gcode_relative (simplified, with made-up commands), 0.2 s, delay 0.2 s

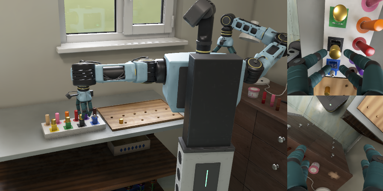R 422 -239 1121, 0 0 -100, 57 82 0, 112, tips 19 -66 131, 19 66 131, -19 66 131, -19 -66 131. L 276 526 872, -1 0 -100, 91 41 -1, 31, tips 19 24 131, 19 -23 131, -19 -16 129, -19 16 129. Base. Camera -1201 407 1552, 92 -12 -36, -11 -99 3

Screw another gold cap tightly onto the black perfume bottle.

T2 G91 G1 X2.4 Y7.6 Z0.3 A0.6 B0.2 C24.0 S32.7
